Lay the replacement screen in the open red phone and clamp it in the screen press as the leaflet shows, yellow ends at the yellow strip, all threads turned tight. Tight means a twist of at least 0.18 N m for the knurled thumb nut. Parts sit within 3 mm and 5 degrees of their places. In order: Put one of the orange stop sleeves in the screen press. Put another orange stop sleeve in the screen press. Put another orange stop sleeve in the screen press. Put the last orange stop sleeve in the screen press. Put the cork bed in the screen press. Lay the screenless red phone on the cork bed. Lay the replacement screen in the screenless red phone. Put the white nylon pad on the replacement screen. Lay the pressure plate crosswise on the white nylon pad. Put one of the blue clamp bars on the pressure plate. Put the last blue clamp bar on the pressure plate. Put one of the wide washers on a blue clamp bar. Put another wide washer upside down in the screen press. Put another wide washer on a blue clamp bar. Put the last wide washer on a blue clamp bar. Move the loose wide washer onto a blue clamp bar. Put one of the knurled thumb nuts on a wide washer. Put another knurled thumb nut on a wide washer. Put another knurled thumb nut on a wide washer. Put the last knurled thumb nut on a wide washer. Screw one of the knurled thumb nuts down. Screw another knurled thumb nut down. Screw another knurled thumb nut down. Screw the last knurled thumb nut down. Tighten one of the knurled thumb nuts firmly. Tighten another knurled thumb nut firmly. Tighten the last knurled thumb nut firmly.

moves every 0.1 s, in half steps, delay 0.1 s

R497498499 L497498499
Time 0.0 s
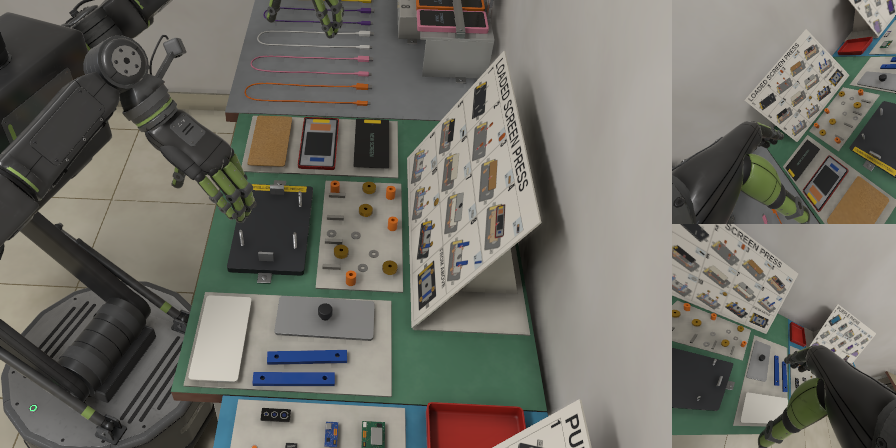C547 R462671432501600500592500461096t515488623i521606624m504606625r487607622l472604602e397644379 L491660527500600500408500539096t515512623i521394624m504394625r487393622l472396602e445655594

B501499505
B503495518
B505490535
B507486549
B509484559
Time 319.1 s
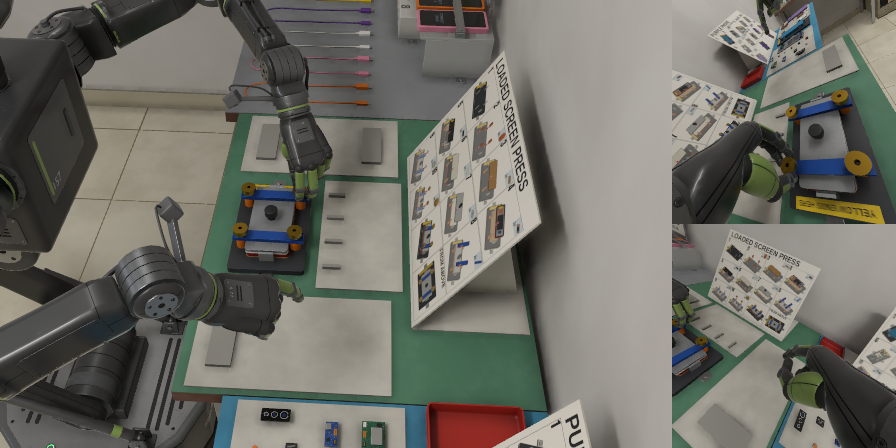C547 R478693395497594533599499514000t532578594i529610621m505540564r490537559l478537554e389667343 L491718483501600500462500593015t516469624i525438625m506441625r490457556l478458551e446661570

L492496498498536501500
L494498501500490500500t500474490i496520492m500510496
Lt504475491i495521492
Lt513480493i496516495m499510496
Lm499511495
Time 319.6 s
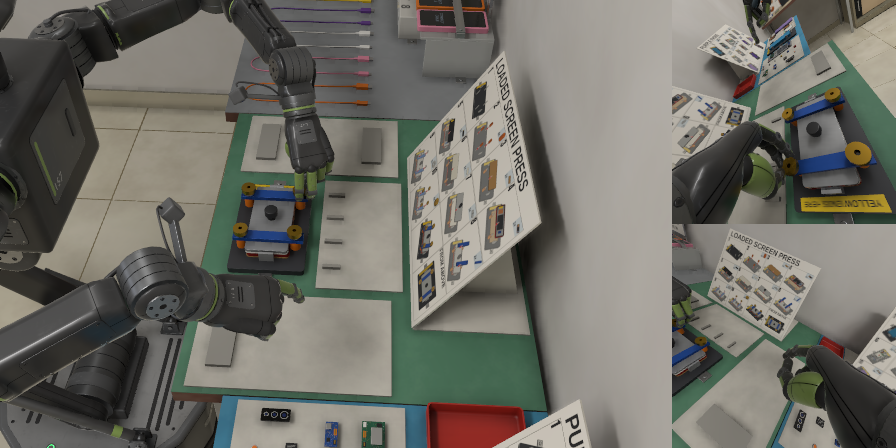C547 R478693395497594533599499513000t532578594i529610621m505540564r490537559l478537554e388667343 L492719482501600500470501596000t502457619i525439625m506445624r490457556l478458551e446663570

Lt515481493i497517495
L496498502500500500500t515480492m501511494
Li496519493m501511494
hold
hold
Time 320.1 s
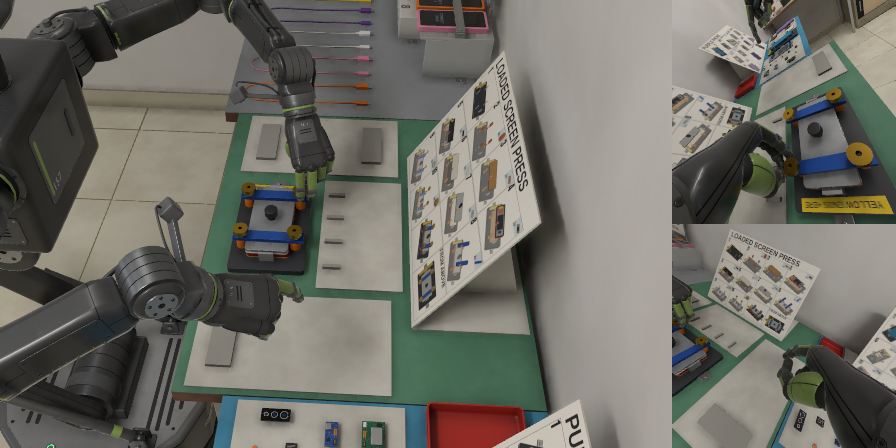C547 R478693395497594533599499514000t532578594i529610621m505540564r490537559l478537554e389667343 L492718482502600499470501596000t504457620i524439626m507447624r490457556l478458551e446664570

Lt514479492i497519493m498512495
Lt513482494i497516494m499509496r500500501l500500501
Lt510497499i498505497m500498499r500501504l501501503
Lt507514503i499492500m501486501r500502508l501502507
L493500504t505520503i500488500m501481502r500501505l500502505
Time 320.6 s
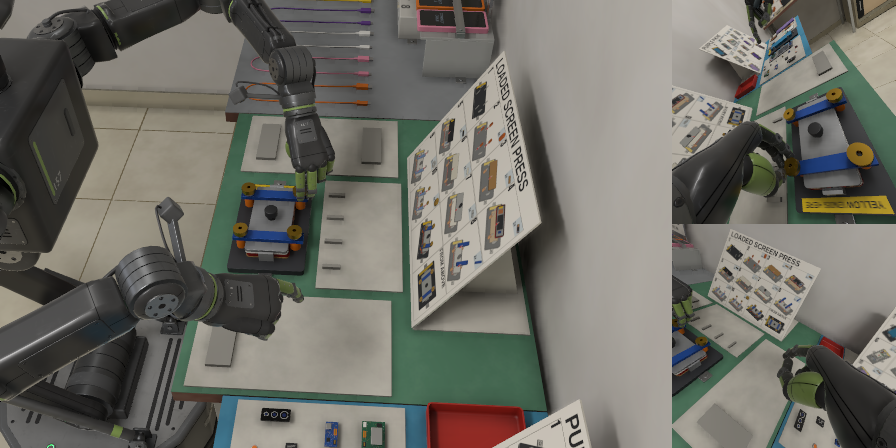C547 R478693395497594533599499514000t532578594i529610621m505540564r490537559l478537554e389667343 L492718482502600499470501596001t504459621i525438626m506446624r490458558l478459553e446664570

Lt507522503i500489499m500483501
Lt511516501i499494499r500500502l500500502
Lt507505501m499498500
Lt503499500i499500500r500500502
Lt500497500r500500502l501500501
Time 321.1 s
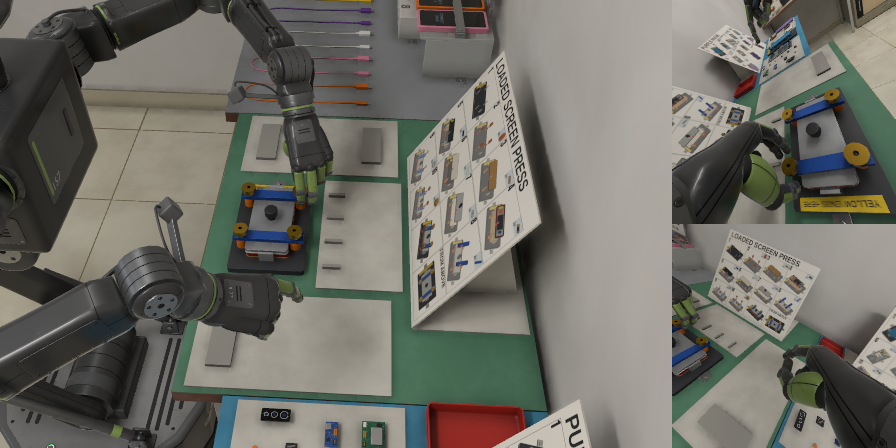C547 R478693395497594533599499514000t532578594i529610621m505540564r490537559l478537554e389667343 L491718482501600499470501596040t516482624i524427625m506427625r490459564l478461558e446664570

hold
hold
hold
L497498504500490500500
L493498504500474500500
L493496504500458500500
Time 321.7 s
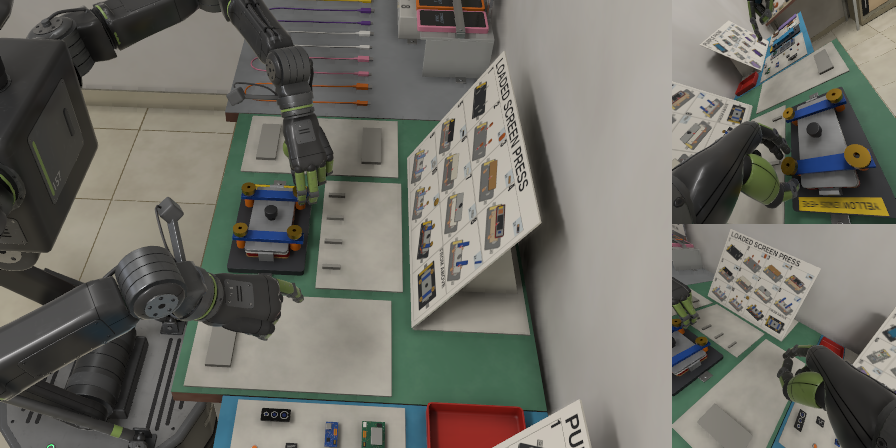C547 R478693395497594533599499514000t532578594i529610621m505540564r490537559l478537554e389667343 L491719483501600500462501592037t516479624i523427625m506428626r490459566l479461559e446662571

L495496503500446500500
L496498502500440500500
L496498500500438500500
L496498502500438500500e505468472
L498498501500438500500
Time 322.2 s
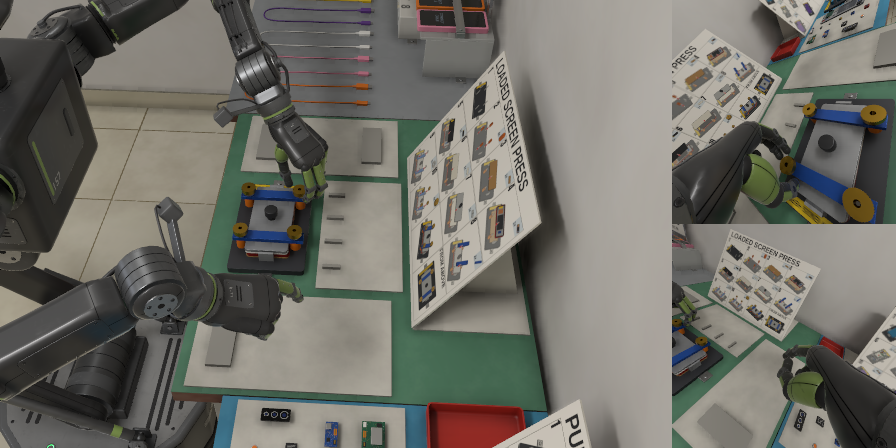C547 R478693395497594533599499513000t532578594i529610621m505540564r490537559l478537554e389667343 L490718483501600500422500563037t516479624i523427625m506428626r490459566l479461559e445654569

L498498501500438500500
L496498500500438500500
L496496500500438500500e515482451
L496496502500438500500
L496498502500438500500
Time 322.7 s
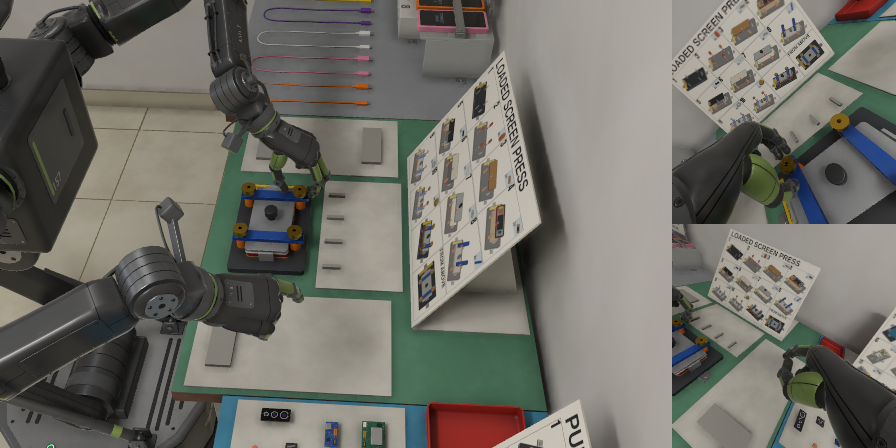C547 R478693395496594533599499514000t532578594i529610621m505540564r490537559l478537554e389667343 L490718483501600501400501509037t516479624i523427625m506428626r490459566l479461559e448649559

L496498502500440500500
L498498501501444502500e513490443
L498498501501454502500
L496498502500470500500
hold
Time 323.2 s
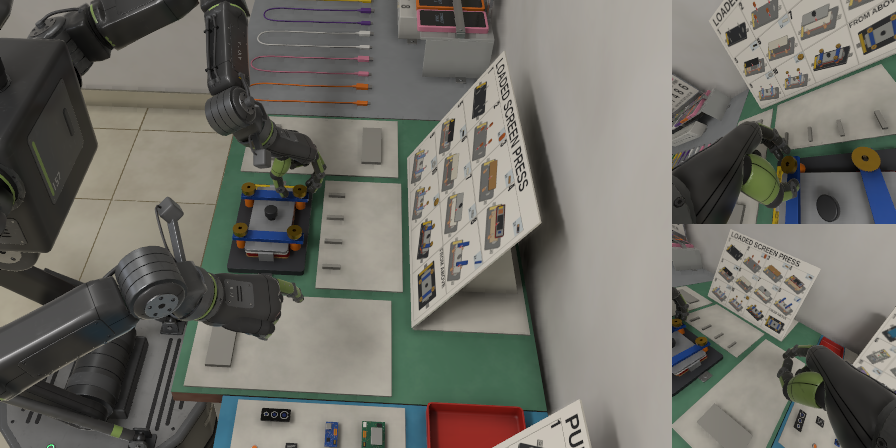C547 R478693395497594533599499514000t532578594i529610621m505540564r490537559l478537554e389666343 L489718482500600500409500458037t516479624i523427625m506428626r490459566l479461559e452647544

hold
hold
hold
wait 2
L499498498
hold
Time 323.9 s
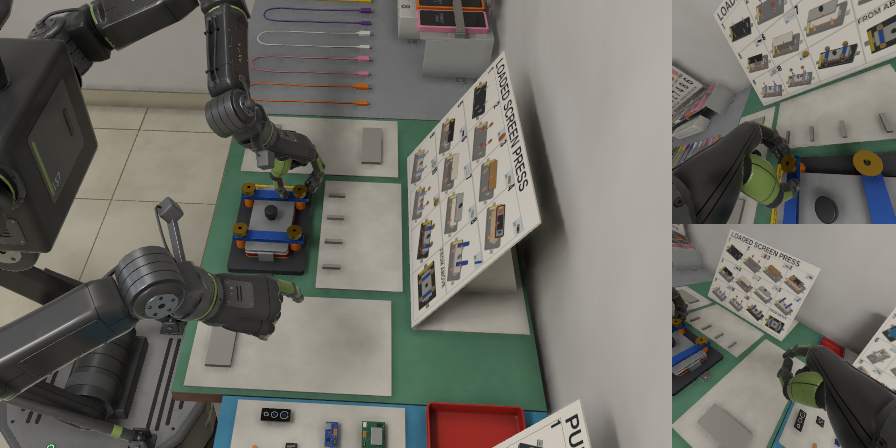C547 R478693395497594533599499514000t532578594i529610621m505540564r490537559l478537554e389666343 L489718483500600501410500457037t516479624i523427625m506428626r490459566l479461559e452647544

L498500501
hold
hold
Lt499496500i500504500m500506499
hold
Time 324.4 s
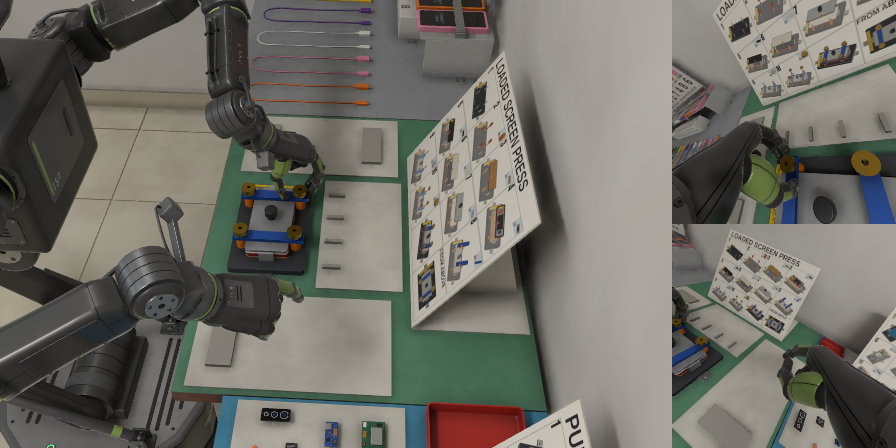C547 R478693395497594533599499513000t532578594i529610621m505540564r490537559l478537554e389666343 L489718482500600501410500457036t515479624i523427625m506428626r490459566l479461559e452647543

Lt500496500i500504500
Lt500497500i500504500m500504500
Lt500497500i500504500m500504500
Lt500497500i500499500m500499500
Lt500496500
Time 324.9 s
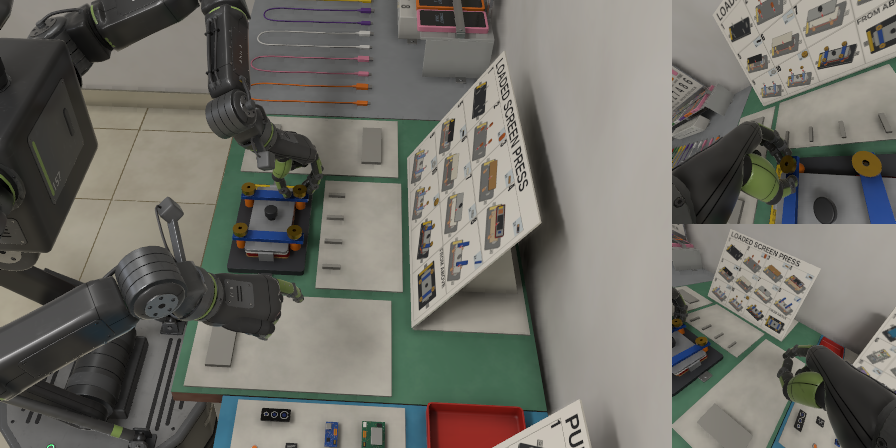C547 R478693395497594533599499514000t532578594i529610621m505540564r490537559l478537554e389666343 L490718482500600501410500457025t515473624i523432625m506434625r490459566l479461559e452647543

hold
Lt500496500
Lt500497500
Lt500497500
Lt500501500
Lt501491497i500505499m500505498r500500499
Lt502480493i499510498m500510497r500500497l500500497
Lt503473489i499514496m500513495
Lr500500497
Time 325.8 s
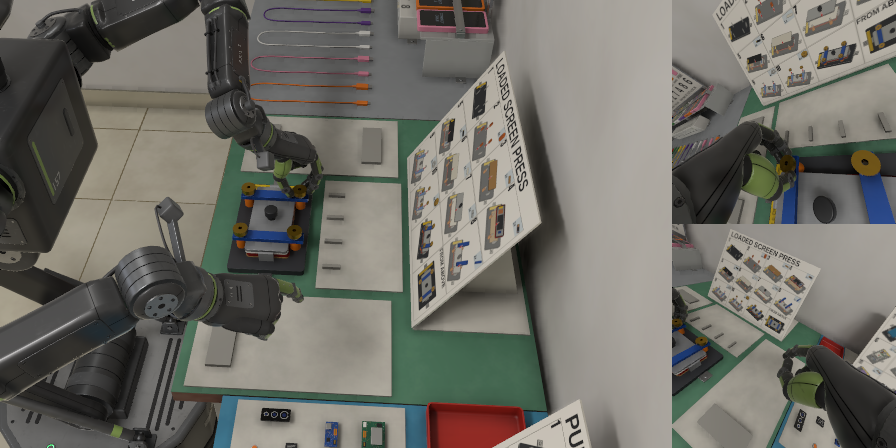C547 R478693395497594533599499513000t532578594i529610621m505540564r490537559l478537554e389666343 L489718482499600501410500457018t516467623i524433625m506435624r490459564l479461558e452647543

Lt502474489i498513496m500512495r500500497l501499498
Ll501499498
Lr500500497l501499498
Lm499511496l500500498
Lr500499497l500500498
hold
Lr500499498l500499498
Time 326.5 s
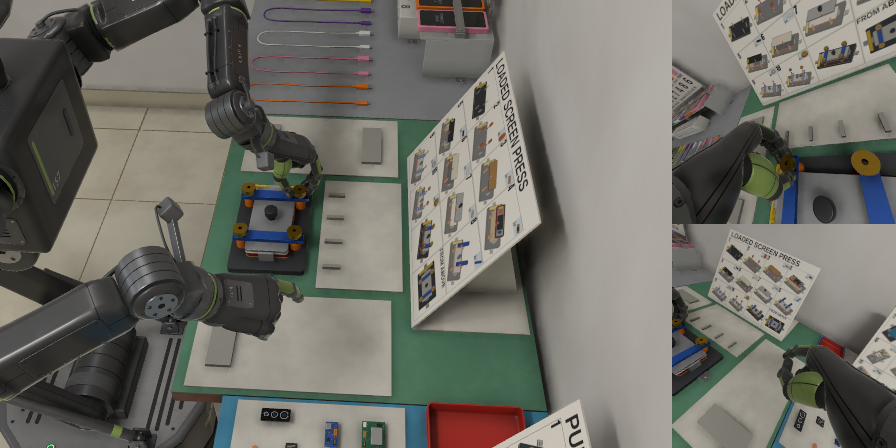C547 R478693395497594533599499514000t532578594i529610621m505540564r490537559l478537554e389666343 L489718482500600501410500457016t516466623i524433625m506436624r490459559l479460553e452647543

hold
hold
L499498503500514500500r499499499l500499499
L499498503500528500500
L499496503500534500500
L499496503499534498500
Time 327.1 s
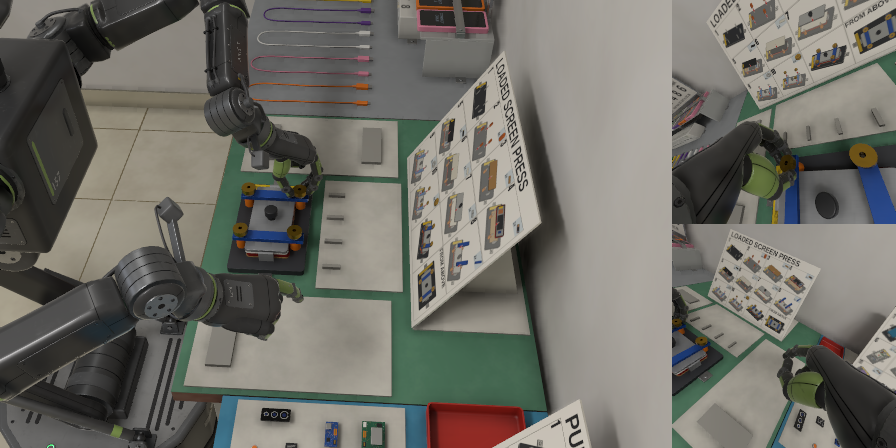C547 R478693395497594533599499514000t532578594i529610621m505540564r490537559l478537554e389666343 L489718482500600501406500466016t517466623i523433625m505437624r490458556l478458551e451647546

L498498501499528498500
L499498498500518500500t499474489i499514496m501508496
L498496496498514501500
L498496496498514501500e496496509
L498496496498514501500
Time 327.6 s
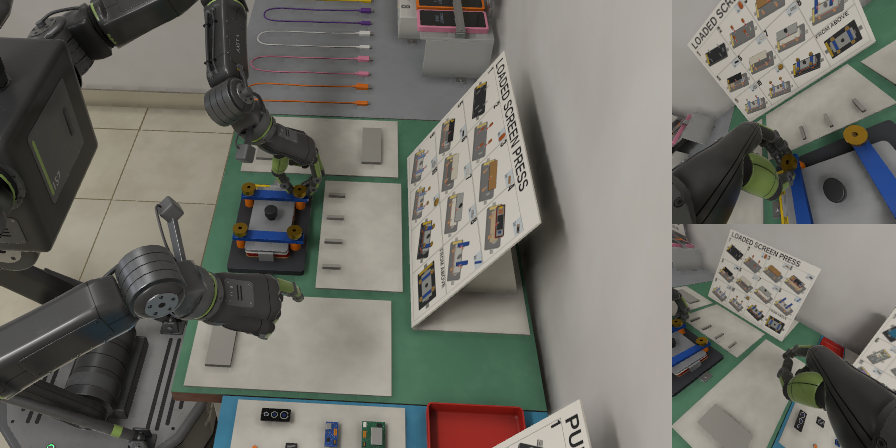C547 R478693395497594533599499514000t532578594i529610621m505540564r490537559l478537554e389666343 L489719483500600501401500487014t515465623i524433625m506439624r490458556l478458551e450648552

L497496495499514498500
L497496495499522498500
L497496495498532501500
L497496495498528501500
L497496495497520499500
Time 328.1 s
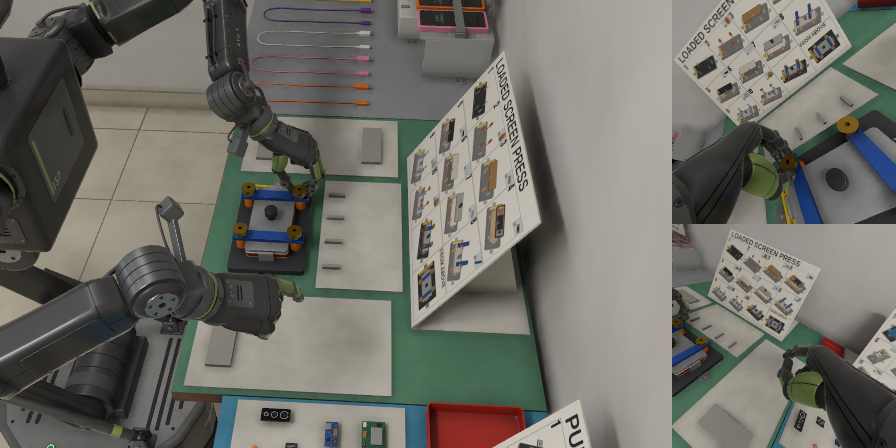C547 R478693395497594533599499514000t532578594i529610621m505540564r490537559l478537554e389666343 L489719483500600501400500505014t516465623i524433625m506439623r490458556l478458551e449648557

L496496493497514499500i498515495m500506498
L496496493500514500500
L496496493500516500500
L496496493498516501500
L496496493498514501500
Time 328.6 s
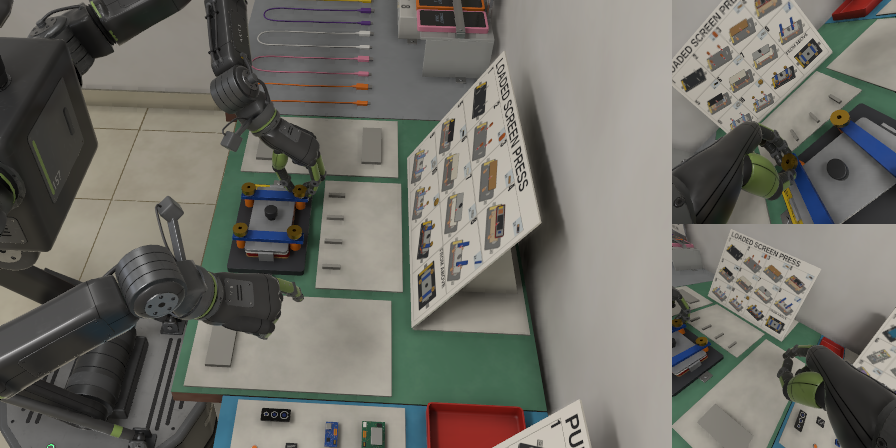C547 R478693395497595533599499514000t532578594i529610621m505540564r490537559l478537554e389666343 L490719484500600501402500518014t517465623i523432625m506440623r490458556l478458551e448649560

L495496491497514499500
L495496491497514499500t497475489i499516495m500504498e496498505
L497498499500500500500
hold
hold
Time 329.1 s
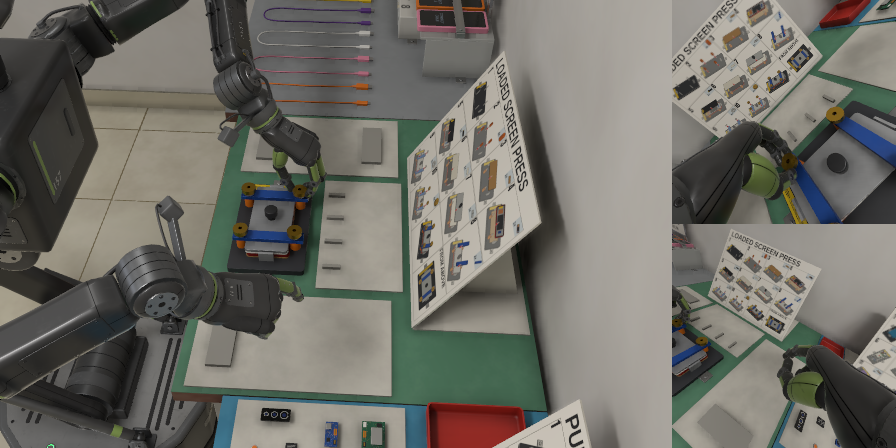C547 R478693395497595532599499514000t532578594i529610621m505540564r490537559l478537554e389667343 L490719484500600501403500525014t518465623i523432625m506440623r490458556l478458551e447649562

hold
Lt496476490i498517495
hold
L499496494498512501500
L502496487497526499500
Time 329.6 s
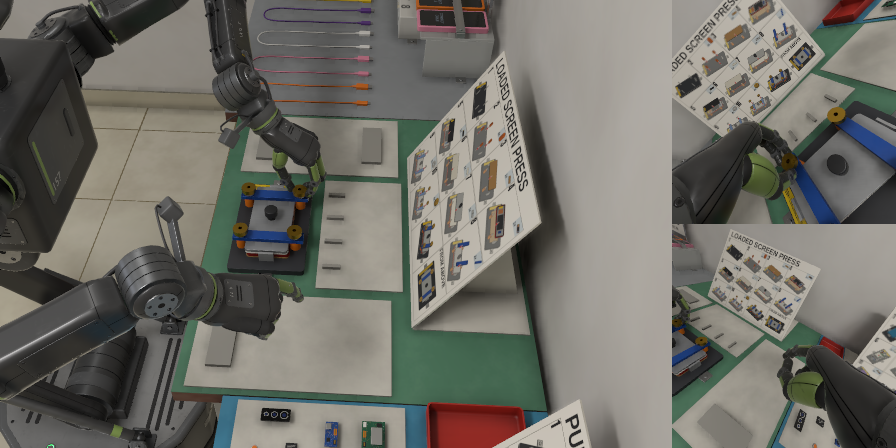C547 R478693395497594533599499513000t532578594i529610621m505540564r490537559l478537554e389667343 L490719484500600501403500524014t518465623i523432625m506440623r490458556l478458551e447649561

L501496486496534500500
L496498502500494500500t495474489i499515495m501502499
hold
hold
hold
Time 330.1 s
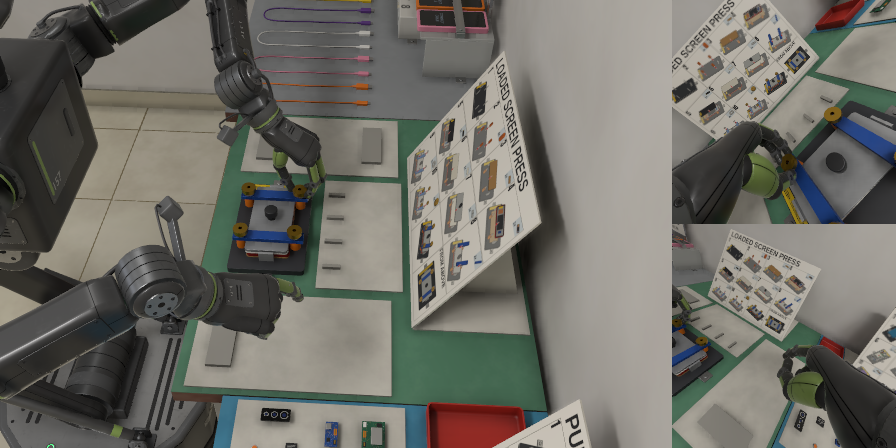C547 R478693395497594533599499513000t532578594i529610621m505540564r490537559l478537554e389667343 L490718483500600501404500528015t516466624i524432625m506439624r490458556l478458551e447650562

hold
L503498496498518501500
L503498494497534499500
L503498494497538499500e493508520
L503498494497536499500
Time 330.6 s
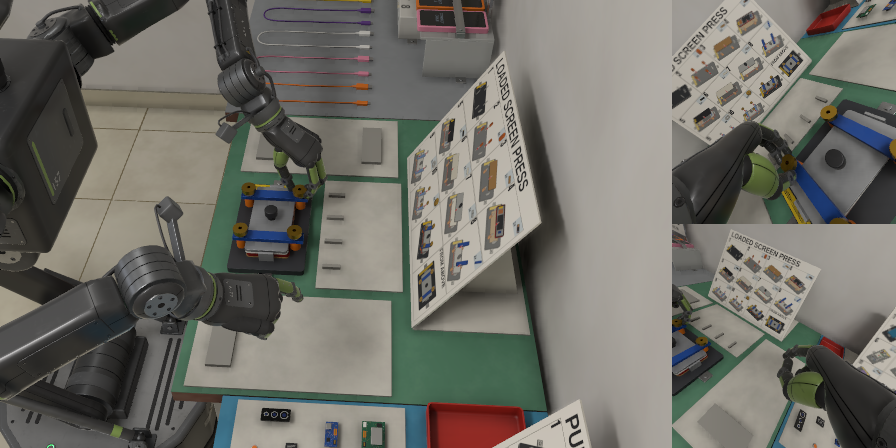C547 R478693395497595533599499514000t532578594i529610621m505540564r490537559l478537554e389667343 L490718483500600501408500539015t515466624i524432625m506439623r490458556l478458551e446652565

L498496492497530499500t506477491i498517495m500503500
L495496491498520501500t511479491i498514496m499507497
L492496493498516501500t513483493
L491496491498514501500t513482492i498513496m499506497
L491496491498514501500t512481492
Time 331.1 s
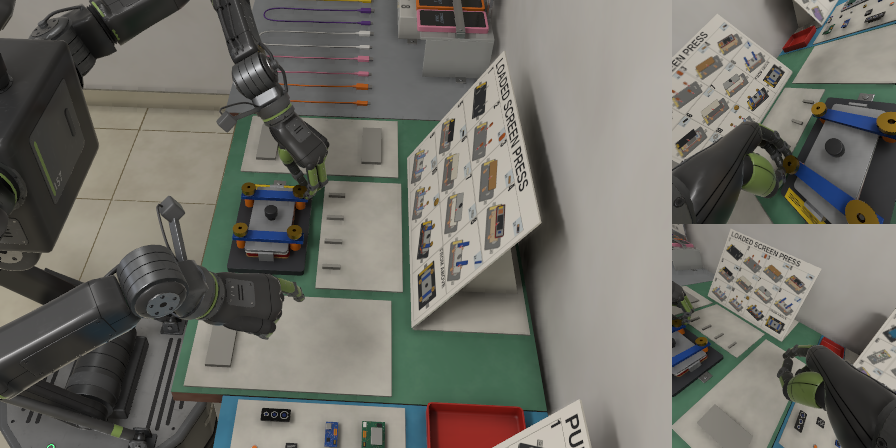C547 R479693395496595533599499514000t532578594i529610621m505540564r490537559l478537554e389667343 L492719484501600500419500559001t505456620i523436624m506445622r490458556l478458551e445653568

L491498491498516501500i499514496m500506498
L491498491498526501500i499515496e499502503
L489498492498536501500t512480492
L491498491498538501500t512479491i498516495m500506497
L488498490498538501500
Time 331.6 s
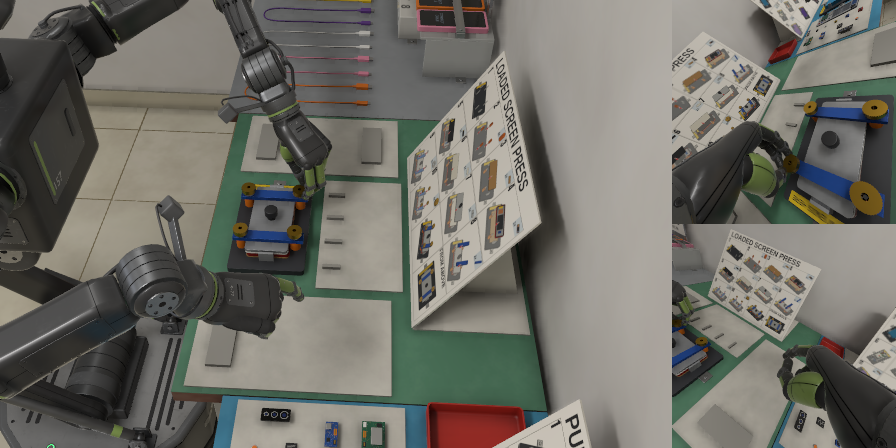C547 R478693395497595532599499514000t532578594i529610621m505540564r490537559l478537554e389667343 L492719484501600500432501573002t506457621i524435625m506446622r490458556l478458551e444655570

L486498491498540501500t512479491m500507497
L486500496501540502500t509485494i498515495
L485500497501540502500
L483502498499540503500m499510495
L483504498499540503500t509485493i498516494m499512494e510524493
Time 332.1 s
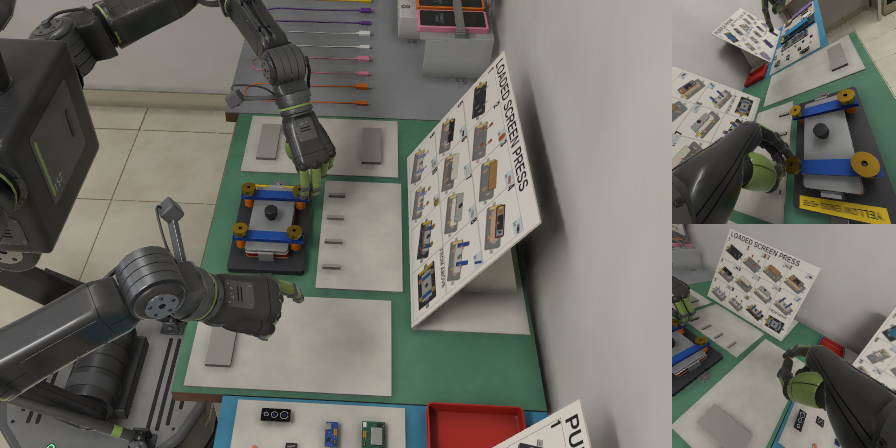C547 R478693395497594533599499513000t532578594i529610621m505540564r490537559l478537554e388667343 L493718483502600500460501592000t509449619i524437625m506443624r490458556l478458551e446661571

L483504498499540503500
L481502499500540504500
L480502501500540504500i498516495
L481502503501540502500
L485504506501540502500
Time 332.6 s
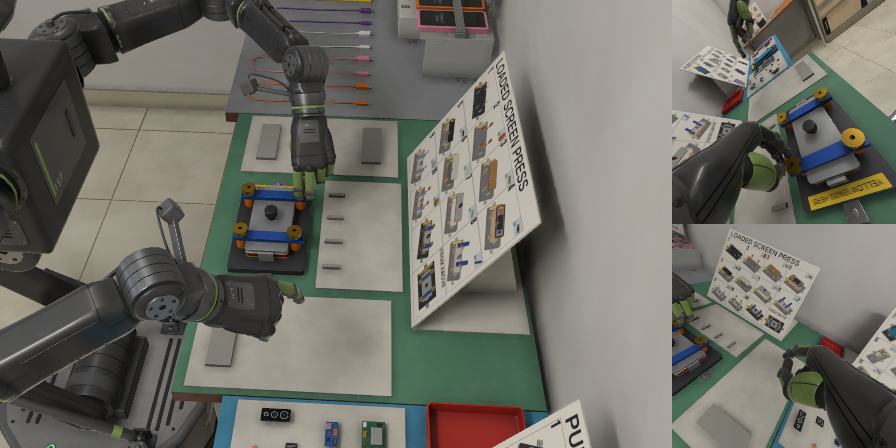C547 R478694395497594533599499513000t532578594i529610621m505540564r490537559l478537554e388667343 L492718482501600499494501600000t508448619i524438625m506441625r490458556l478458551e448667567

L485506506502540504500i497516494m499514493
L486506508502540504500t509485493e514512472
L486506508502540504500e513508470
L489508508502538504500e514510467
L489508508502538504500
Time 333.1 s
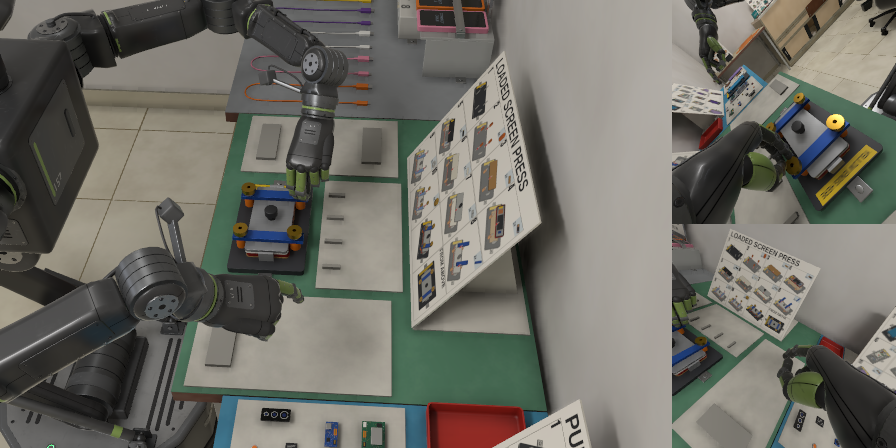C547 R478694395497594533599499513000t532578594i529610621m505540564r490537559l478537554e389667343 L492717481501600499529501596000t508449619i523438626m506442625r490458556l478458551e452670561

L487508509502538504500
L488508511502530504500
L489508513504522503500
L490506515503516501500
L491506516503514501500
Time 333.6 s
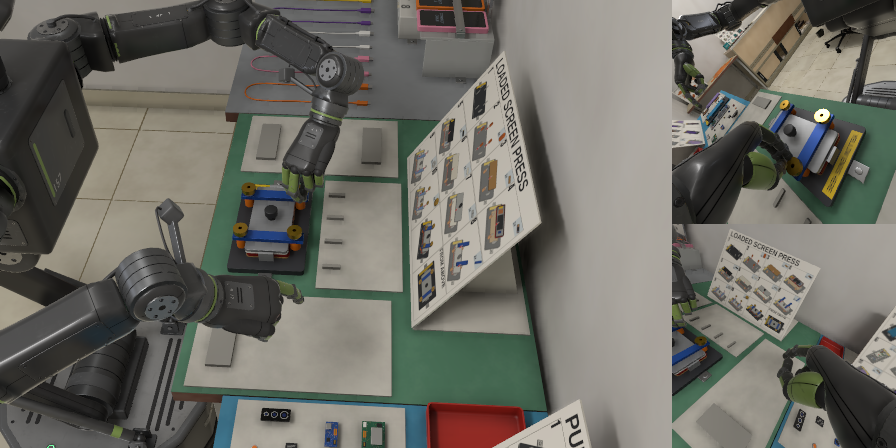C547 R478694395497594533599499513000t532578594i529610621m505540564r490537559l478537554e389667343 L492717480501600498554501584000t510447619i523439625m506441626r490458556l478458551e455672553

L493506517502514504500
L495506516501516502500
L496506514503524501500
L496506514503532501500
L497506515503538501500e508500460
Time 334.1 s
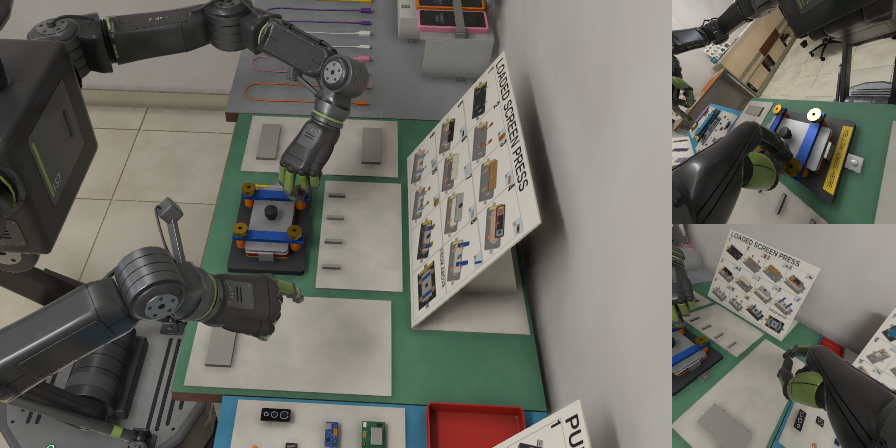C547 R478693395497594533599499514000t532578594i529610621m505540564r490537559l478537554e389666343 L491717481500600498566501575000t508447618i523439625m506441626r490458556l478458551e456672549

L497508515503538501500e509498457
L497508515503538501500e505498459
L498508517503536501500
L498506517504522500500
L500506516504508500500
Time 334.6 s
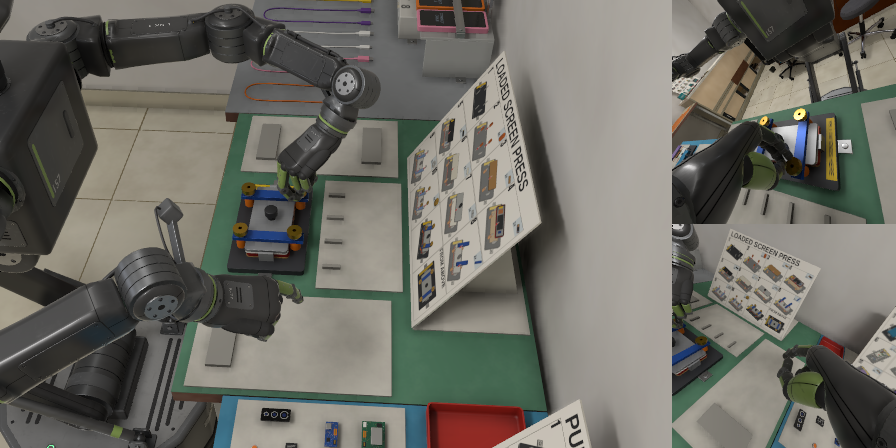C547 R478694395497594533599499514000t532578594i529610621m505540564r490537559l478537554e389667343 L491717480500600498587501549000t508447619i523439625m506441626r490458556l478458551e458672538

hold
L499506519
hold
L499498503500500500500
hold
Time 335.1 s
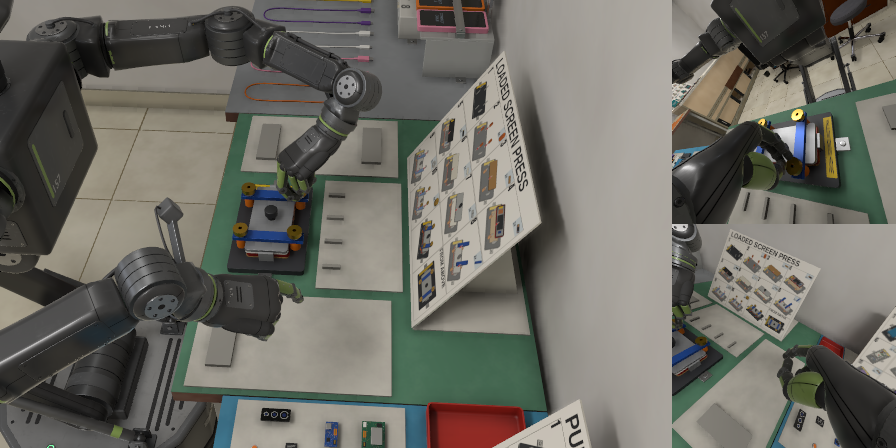C547 R478693395497594533599499514000t532578594i529610621m505540564r490537559l478537554e389667343 L491717480500600498589501546000t510447619i523440625m506441626r490458556l478458551e458672536

hold
Lm499515492
hold
L498498501500500500500t506487493
hold
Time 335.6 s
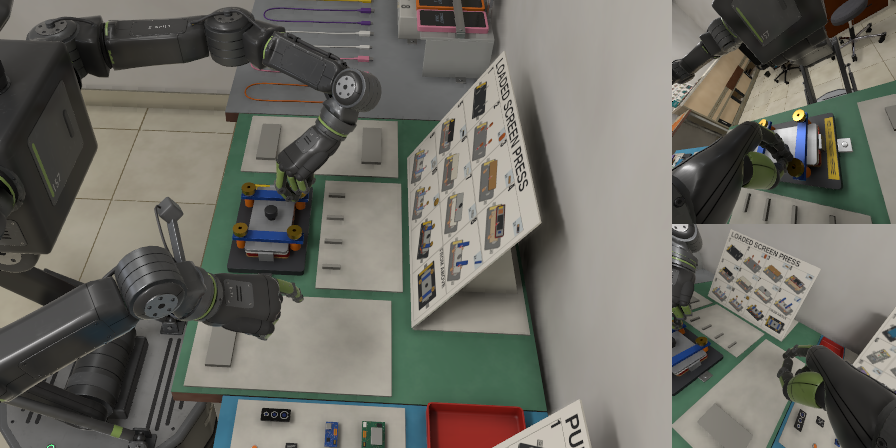C547 R478693395497594533599499514000t532578594i529610621m505540564r490537559l478537554e389667343 L490717480500600498589501546000t512446619i523441625m507441626r490458556l478458551e458672536

L500498504m498515493
Lt506488492m498514493
L498498501m498514493
hold
hold
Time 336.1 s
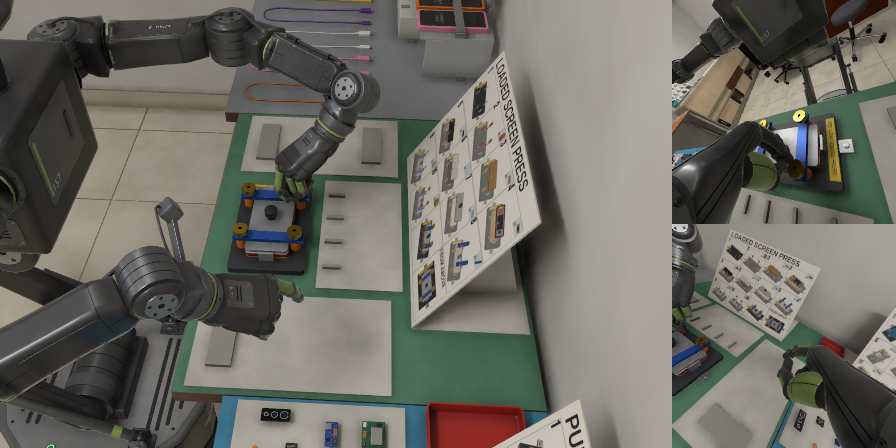C547 R478693395497594533599499514000t532578594i529610621m505540564r490537559l478537554e389667343 L490718479500600498589501546000t513447618i523444624m506441626r490458556l478458551e458672536

Lt506488493
Lm499513494r500499500
Lt504496497i499506498m500508496r500500501l500501501
Lt502515503i500495501m500496500r500501504l501502505
Lt501531505i501488501m500487501r500502508
Lt501531505i501488501m501486501l501502507
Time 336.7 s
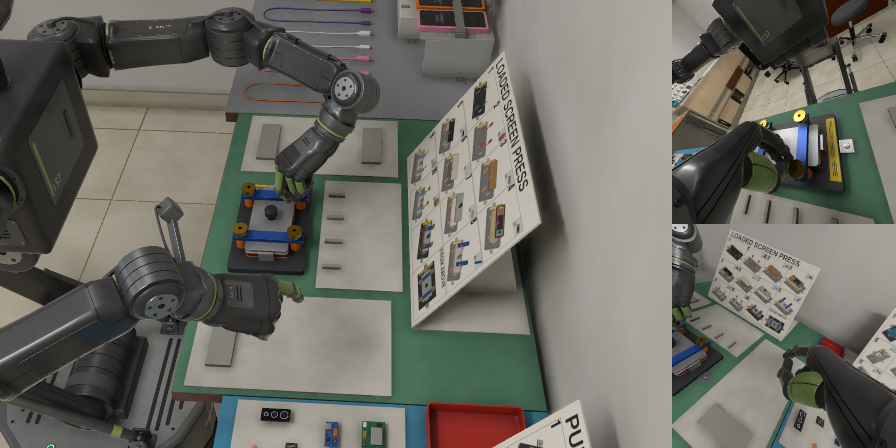C547 R478693395497594533599499513000t532578594i529610621m505540564r490537559l478537554e389667343 L490717479500600498589501546000t514450618i523442624m505441625r490458559l478460554e458672536

Lt502533505i501488501m501488501r500501505
Lt504530505r500501503
Lt503518502r500500502
Lt500500501r500500501
Lt499493501m500500499
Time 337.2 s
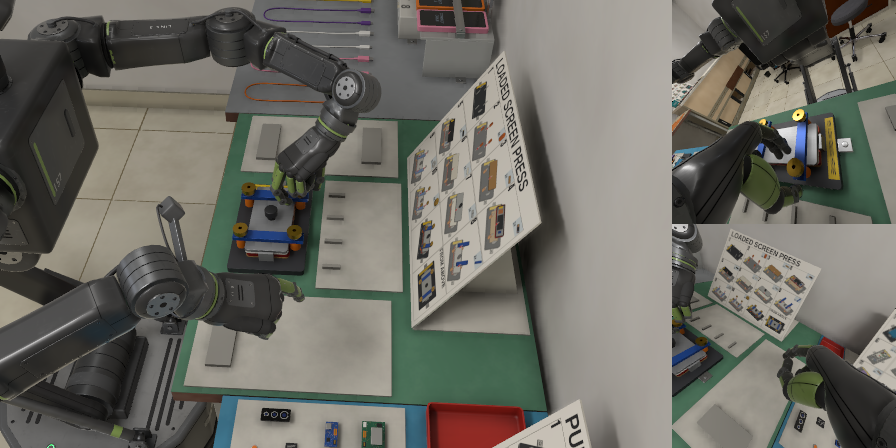C547 R478693395496594533599499514000t532578594i529610621m505540564r490537559l478537554e389667343 L490718479500600498589501546046t516488624i524428626m506427626r490460566l479461559e458672536

Lt499491500
Lm500501499
hold
L501498506502486499500
L505500509500468500500
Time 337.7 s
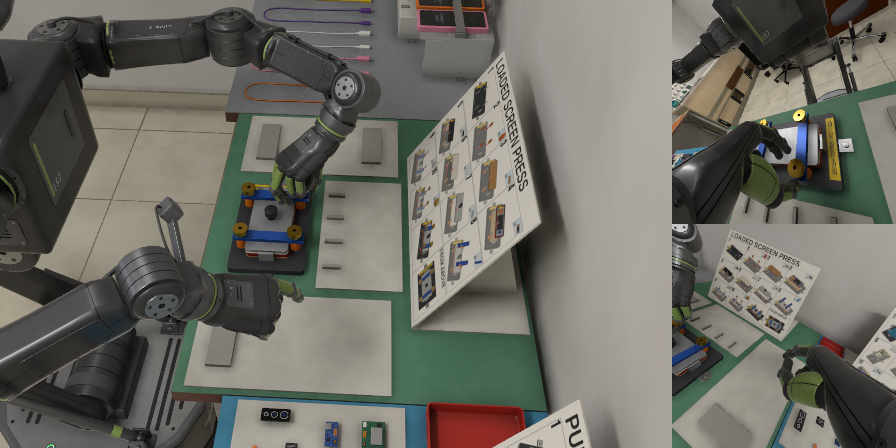C547 R478693395497594533599499514000t532578594i529610621m505540564r490537559l478537554e389667343 L490717479500600499587501550037t516480624i524428626m506427625r490460566l479461559e458672537

L503500510498454501500
L499498507498446501500
L497498504500442500500e483496566
L496500502500440500500
L497498504498440501500
